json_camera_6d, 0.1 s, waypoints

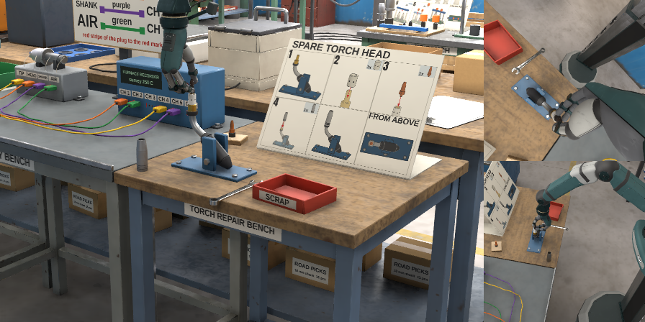R -120 -178 1830, 35 62 71, -47 77 -44, 12, tips 15 32 125, 24 60 126, 6 58 126. Base. Camera 582, 1 -95 -30
{"arm": {"position": [-0.120, -0.178, 1.830], "rotation": [0.811, 0.182, -0.556, -0.472, 0.766, -0.437], "gripper": 0.012, "thumb": [0.015, 0.032, 0.125], "index": [0.024, 0.060, 0.126], "middle": [0.006, 0.058, 0.126]}, "base": [0.000, 0.000, 0.000]}

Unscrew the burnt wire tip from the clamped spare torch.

{"arm": {"position": [-0.119, -0.178, 1.830], "rotation": [0.874, 0.152, -0.461, -0.392, 0.781, -0.485], "gripper": 0.000, "thumb": [0.016, 0.038, 0.123], "index": [0.023, 0.055, 0.124], "middle": [0.006, 0.055, 0.124]}, "base": [0.000, 0.000, 0.000]}
